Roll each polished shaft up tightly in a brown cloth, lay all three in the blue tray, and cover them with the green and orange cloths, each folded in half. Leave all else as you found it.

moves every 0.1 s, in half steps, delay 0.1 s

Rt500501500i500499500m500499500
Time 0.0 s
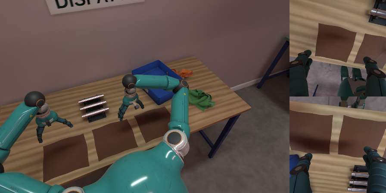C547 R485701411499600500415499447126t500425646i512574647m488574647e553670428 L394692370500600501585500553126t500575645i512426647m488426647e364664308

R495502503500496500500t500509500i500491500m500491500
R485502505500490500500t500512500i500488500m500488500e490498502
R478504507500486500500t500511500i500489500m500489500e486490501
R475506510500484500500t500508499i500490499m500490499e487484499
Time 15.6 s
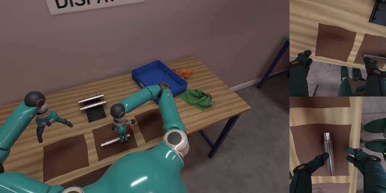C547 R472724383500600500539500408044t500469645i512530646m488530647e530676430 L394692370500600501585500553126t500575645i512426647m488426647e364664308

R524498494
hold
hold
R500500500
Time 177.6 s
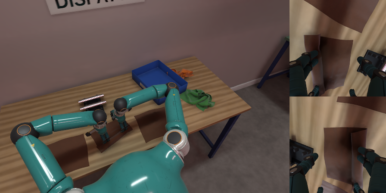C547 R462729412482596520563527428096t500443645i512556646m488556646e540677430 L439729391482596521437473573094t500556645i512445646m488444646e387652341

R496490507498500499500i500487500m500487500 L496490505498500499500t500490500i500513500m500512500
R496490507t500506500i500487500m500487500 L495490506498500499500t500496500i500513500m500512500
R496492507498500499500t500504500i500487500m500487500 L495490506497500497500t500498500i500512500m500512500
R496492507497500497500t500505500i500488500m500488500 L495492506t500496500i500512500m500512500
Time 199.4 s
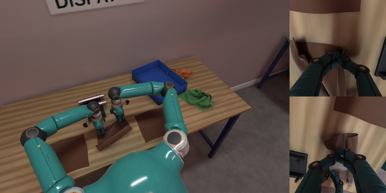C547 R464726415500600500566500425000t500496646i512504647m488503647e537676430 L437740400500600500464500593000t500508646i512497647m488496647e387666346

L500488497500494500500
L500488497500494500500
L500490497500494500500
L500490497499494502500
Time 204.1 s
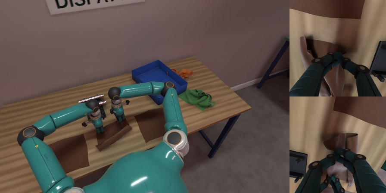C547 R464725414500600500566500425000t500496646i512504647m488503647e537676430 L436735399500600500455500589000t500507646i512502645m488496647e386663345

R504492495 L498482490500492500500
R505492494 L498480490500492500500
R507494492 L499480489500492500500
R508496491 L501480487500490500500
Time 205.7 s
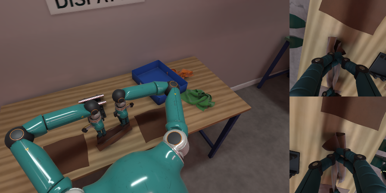C547 R471722406500600500566500425000t500496646i512504647m488503647e541674430 L442722384500600501435500576000t500506645i512502645m488495647e383654338

R511504494 L512502481
R511504494 L510502482
R510504495 L510502482
R508502497 L510502485
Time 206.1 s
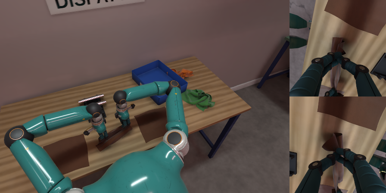C547 R473723404500600500566500425000t500496646i512504647m488503647e543673430 L445722380500600501435500576000t500506645i512502645m488495647e384652338

R507502498 L508504488
hold
R503502503 L498502496
hold
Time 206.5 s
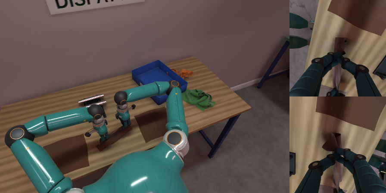C547 R473723403500600500566500425000t500496646i512504647m488503647e543673430 L447722379500600500435500576000t500506645i512502645m488495647e385652338

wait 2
R506502500503500500500 L501502496500500503500
R508504497504500501500 L505504491502500504500
R510506495505500504500 L506506487505500504500
R511506494506500505500 L506506487506500505500
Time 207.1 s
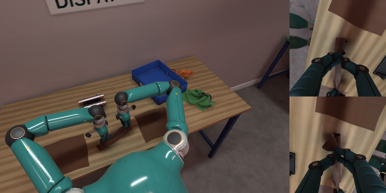C547 R474723402499600501566502425000t500496646i512504647m488503647e544673430 L448723378499600502435498576000t500506645i512502645m488495647e385651338

R512508489506502505500 L506508487506500505500
R512508489508502507500 L509510487506500508500
R512510492509500505500 L509510487506500508500
R512510492509500505500 L509510487508500507500
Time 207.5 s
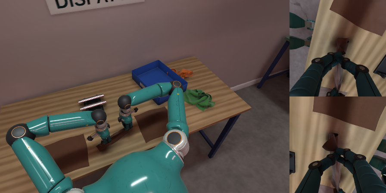C547 R476725400494600506566509425000t500496646i512504647m488503647e547674430 L450724376494600507435491575000t500506645i512502645m488495647e387649340

R511510491509500508500 L508512485509500508500
R509510492509500508500 L506512487508500509500
R510512495508500507500 L506512490508500509500
R510512495509502505500 L506514490508500507500
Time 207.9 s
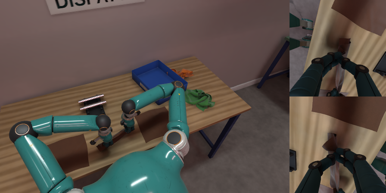C547 R478727398488599512565517426000t500496646i512504647m488503647e549674429 L452726373489599513435483574000t500506645i512502645m488495647e390648342

R510512495510502506500 L505514488508500507500
R505514494509498505500e502516501 L504514490506500508500
R498514490510492504500e478582504 L504514493505500507500
R495510493507494504500e463660497 L502514494505500504500
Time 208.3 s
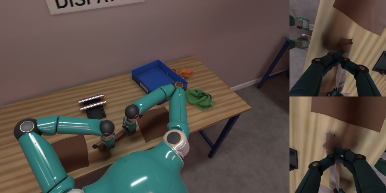C547 R479729397484597519565525428000t500496646i512504647m488503647e547682430 L453729372484597519436475573000t500506645i512502645m488495647e394648344

R504508501502504504500e466686478 L502514494505500504500
R508506507500510503500e483622477 L504510495505500504500
Re494544489 L504508495
R502500501 L501506496500500503500
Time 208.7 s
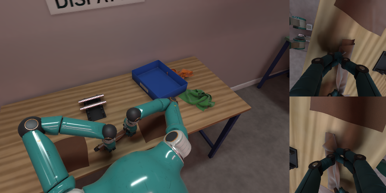C547 R479731397482596520563527428000t500496646i512504647m488503647e543707427 L454731371482596522437471572000t500506645i512502645m488495647e396648346

R502502501500500500500
R502500501
L498502499500500500500
R502500501
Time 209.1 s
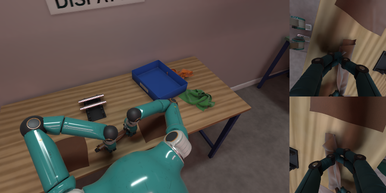C547 R479731397482596520563527428000t500496646i512504647m488503647e543707426 L454732371481596522437471572000t500506645i512502645m488495647e396648346

hold
hold
R502500501500500497500 L497500497
R500500503498500496500e503486505 L495502496498500499500
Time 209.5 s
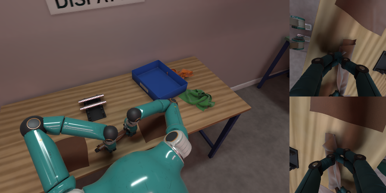C547 R479731397482596520564527428000t500496646i512504647m488503647e543707427 L454732371481596522437471572000t500506645i512502645m488495647e396648346

R500502503495502496500e508478507 L495504493497500497500
R499502504495502496500e508480507 L495506490496500499500
R500502506495500496500e507482504 L494508489496500499500
R502504504494500495500e507482504 L494510489496500499500
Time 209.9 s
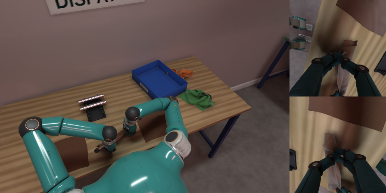C547 R479731397484597517564523427000t500496646i512504647m488503647e544703428 L453733370483596521437473573000t500506645i512502645m488495647e394649346

R503506505495502493500e507484504 L494512489
R503508505497502495500e507484504 L495512490496498499500
R505508504498502496500e509484502 L494510492
R505508504498502496500e510488504 L494508492497500500500
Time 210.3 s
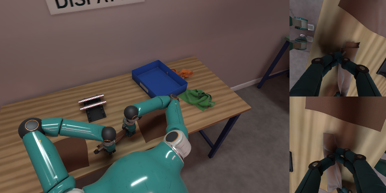C547 R479733396487598514565519426000t500496646i512504647m488503647e545700428 L453735369484597519436475573000t500506645i512502645m488495647e394651346

R503506505e509492502
hold
hold
hold
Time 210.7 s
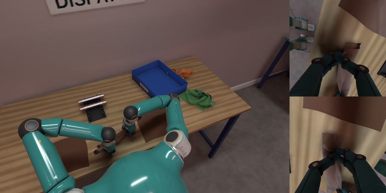C547 R479733396488598513565518426000t500496646i512504647m488503647e545698429 L453735369484597519436475573000t500506645i512502645m488495648e393651346

R506500502500500497500t500530478i500476485m500478486 L498504493496500499500t500495497i500500499m500506497
R507500501498500496500t500511491i500493494m500495494e506484502 L499504492494500498500t500505499i500489501m500496499
R507500498495502496500t500486498i500514499m500515499e507478504 L502502491494500498500t500516500i500477501m500484499
R504500493494502498500t500477500i500521500m500522501e503480503 L507500495495500496500t500521501i500480501m500481500
R502502494495500496500t500474502i500523501m500524502e500482503 L507500498495500496500t500516501i500481501m500482500
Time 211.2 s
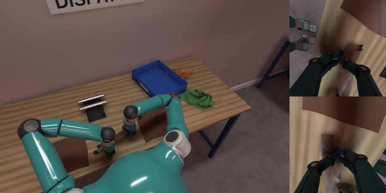C547 R480733396490599512565515426000t500495644i512506645m488505645e546696429 L453736367486598517436478574001t500511644i512494646m488492646e393651345

R502500494495500496500t500485501i500514501m500514501e500482503 L505500497495500496500m500490500
R502500494495500496500t500495500i500505500m500505500e502484501 L505500494495500496500
R505502494495500496500t500501500e502486501 L507500495495500496500
R505500494495500496500i500499500m500499500e500490500 L505500497495500496500
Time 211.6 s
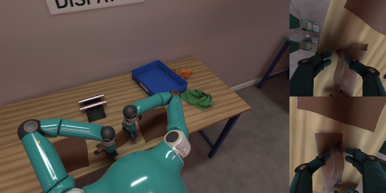C547 R481733395493599508565510425037t500472645i512526647m488526646e546691430 L455736366489599513436483574034t500526646i512475647m488475646e392652345

R504502493495500496500 L505502497495500496500
R502498494495500496500 L505500497495500496500
R504502495495500496500 L505502494495500496500
R502500494495500496500 L507500495495500496500
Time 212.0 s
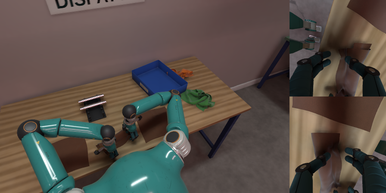C547 R482734393496600505566506425035t500474645i512526646m488526646e546691430 L456736365492599509435487575034t500526646i512475647m488475646e391653345

R504500493495500496500 L505500497495500496500
R504502495495500496500 L503502497497500497500
R505504497497500497500 L503504497497500497500
R508506494497500497500 L504506495495500496500
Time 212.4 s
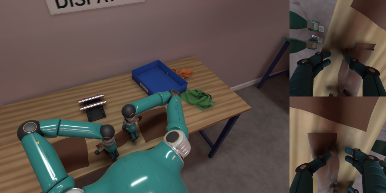C547 R483734392499600501566502425035t500474645i512525646m488526646e545692430 L457736364494600507435491575034t500526645i512475647m488475646e391654345

R509506492495500496500 L505506494495500496500
R509506492495500496500 L505506494495500496500
R509506492 L507504492494500495500
R509508492 L508504491
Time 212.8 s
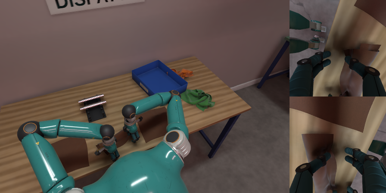C547 R484735391501600499566498425035t500474645i512525646m488526646e546692429 L458737363497600504435495575034t500526646i512475647m488475646e390656345

R509506492 L508504491497500497500
R509506492 L509506489
R508504491 L509504489498500499500
R508504491 L509504489498500499500
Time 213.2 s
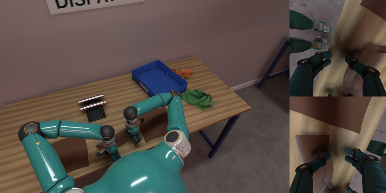C547 R487737389501600499566498425035t500474645i512525646m488526646e547693429 L460739361499600501434499576034t500526645i512475647m488475646e391657346

R507504492 L508502491498500499500
L504502495498500499500
R501500498
hold
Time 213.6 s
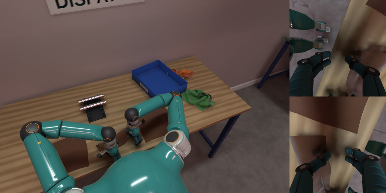C547 R488737387501600499566498425035t500474645i512525646m488526646e548693429 L462739359500600500434500576034t500526646i512475647m488475646e391657347

hold
R499492502t500495500i500505500m500504500 L500492500t500504500i500496500m500496500
R499484502t500487500i500513500m500513500 L502482501502500501500t500513500i500487500m500487500e505480497
R499480502t500479500i500521500m500521500 L502476501t500520500i500479500m500479500
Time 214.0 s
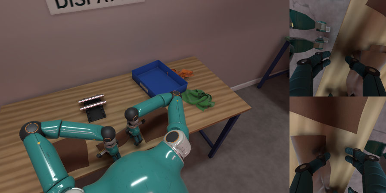C547 R488735388501600499566498425043t500469645i512530647m488529647e547692429 L462737359500600500434500575042t500531646i512471647m488471647e391656346

R499478502t500475500i500526500m500526500 L502476501502500501500t500525500i500474500m500474500
R496476502t500478500i500522500m500522500e496474502 L500476503502500501500t500522500i500478500m500478500
R496478502e499470502 L499478504503500503500
R495480503e499470502 L499480507503500503500
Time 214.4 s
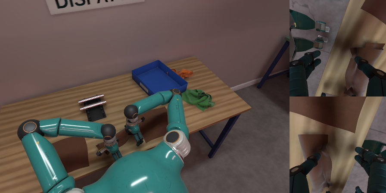C547 R487731388501600499566498425093t500445646i512554647m488554647e547689430 L462733360498600501434498575091t500555646i512446647m488446647e392653345

R493484505502500501500e499474502 L498484511505500504500
R489484509503500503500e496480502 L493484517505500504500
R485482511505500504500 L491482522505500504500m500499500
R480484514506500505500 L487484526506500505500
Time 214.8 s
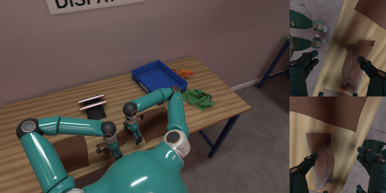C547 R485727390499600501566501425100t500441646i512558647m488558647e546683430 L460728364495600505435493575099t500559646i512443647m488443647e393649344

R476486519506500505500 L485486532506500505500
R473490522506500505500 L484488534506500505500
R473492522506500505500 L482490535506500505500
R474494520506500505500 L484494534506500505500
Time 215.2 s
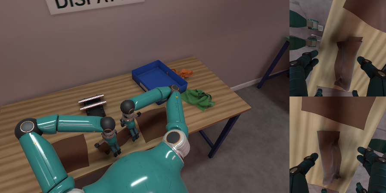C547 R480725393496600505566506425100t500441646i512558647m488558647e544682430 L457726370492599509435488575099t500559646i512443647m488442647e393648344

R474496520508500507500 L484498531505500504500
R476500519508500507500 L485500529505500504500
R477502517506500505500 L485502529505500504500
R478502516506500505500 L487502526505500504500
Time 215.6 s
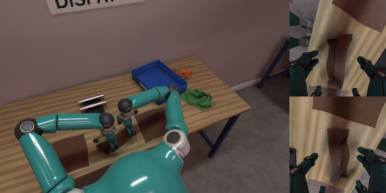C547 R474724398492599510565513425100t500441646i512558647m488558647e541682430 L454725377489599512435483574099t500559646i512443647m488442647e392648343

R480502517506500505500 L487502526505500504500
R481504515506500505500 L487502523505500504500
R482504514505500504500 L487504523505500504500
R482504514505500504500 L487504521505500504500e504496501
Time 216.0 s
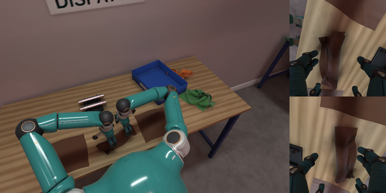C547 R469725401488598514565518426100t500441646i512558647m488558647e539683430 L451726383486598516436479574099t500559646i512443647m488442647e393649344

R484506515505500504500 L488504519
R487506512505500504500 L493504517504500501500
R489506509 L492506515
R493502505 L495504509502500501500
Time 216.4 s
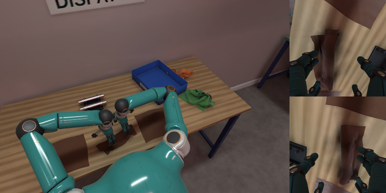C547 R467726404486598517564522426100t500441646i512558647m488558647e539684430 L449727387484597518436476573099t500559646i512443647m488442647e393649344

R499500502502500501500
R500500500 L500500500
hold
R500502500
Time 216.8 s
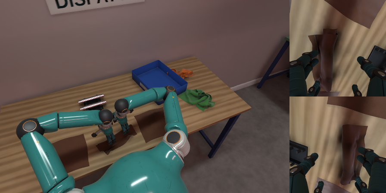C547 R466726405485597517564523427100t500441646i512558647m488558647e538684430 L448727387484597518436476573099t500559646i512443647m488442647e393649345

R500506500497500497500 L499506502498500499500
R499514502495500496500 L499514502495500496500
R496520505494500495500 L496520505494500495500
R493522508492500493500 L495522506492500493500
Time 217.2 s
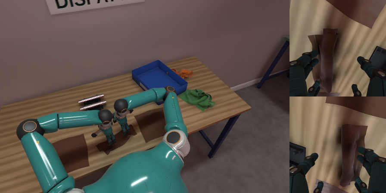C547 R466729405488598514565519426100t500441646i512558647m488558647e538686430 L448730388486598516436479574099t500559646i512443647m488442647e392652345

R492520509492500493500 L492520509492500493500
R491518511494500495500 L489518512494500495500
R491514511 L489514512
R491510511 L491510511498500499500
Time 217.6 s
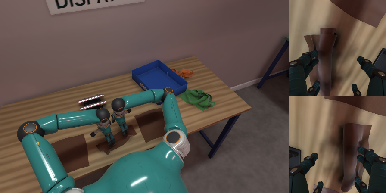C547 R464732407492599510565513425100t500441646i512558647m488558647e536688430 L446734390490599511435485575099t500559646i512443647m488442647e390656345

R492502509 L493502508
R495496506502500501500 L495496506502500501500
R495494506 L495494506503500503500
R493494508503500503500 L493494508503500503500
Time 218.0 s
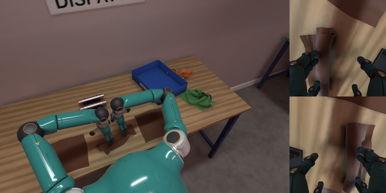C547 R463732409491599511565514425100t500441646i512558647m488558647e536688430 L445733391489599512435484575099t500559646i512443647m488442647e390656345

R493494508503500503500 L492494509503500503500
R493494508503500503500 L492494509503500503500
R492494509503500503500 L492494509503500503500
R491496511503500503500 L492494509503500503500
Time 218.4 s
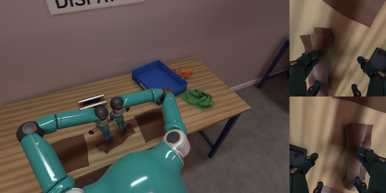C547 R461731410489599513565517426100t500441646i512558647m488558647e535687430 L443732393487598514436481574099t500559646i512443647m488442647e390655345

R491496511505500504500 L492496509505500504500
R491496511 L491496511
R491496511503500503500 L491496511503500503500
R489496512505500504500 L489496512505500504500
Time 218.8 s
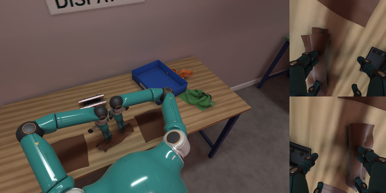C547 R459730413487598515564520426100t500441646i512558647m488558647e535687430 L441731396485598516436478574100t500559646i512443647m488442647e390654344

R489496512505500504500 L489496512505500504500
R489498512505500504500 L491498511503500503500
R489500512 L489498512503500503500
R489500512503500503500 L489498512505500504500
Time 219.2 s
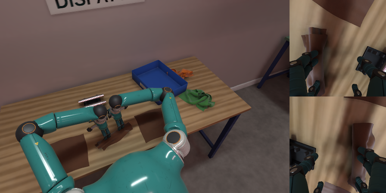C547 R457729415485597518564523427101t500441646i512559647m488558647e534686430 L439730398483597519437475573100t500559646i512443647m488442647e390654344

R491500511505500504500 L491500511505500504500
R491500511505500504500 L492498509503500503500
R492500509503500503500 L491498511503500503500
R492500509503500503500 L491500511503500503500
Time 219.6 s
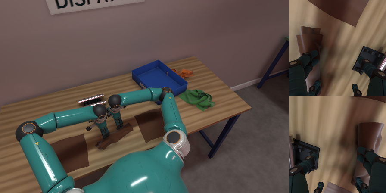C547 R455729418483596520563527427101t500441646i512558647m488558647e534687430 L437730401481596521437471572100t500559646i512443647m488442647e390654344

R492500509503500503500 L492500509503500503500
R492500509503500503500 L493500508503500503500
R493500508503500503500 L493500508503500503500
R495502506503500503500 L495502506e502496501
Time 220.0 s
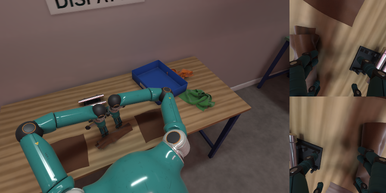C547 R453729419481596522563529428101t500441646i512558647m488558647e534687430 L435730402479595523438469572100t500559646i512443647m488442647e390654344

L496502505502500501500e501494498
R499500502
hold
R500500500
L500498500
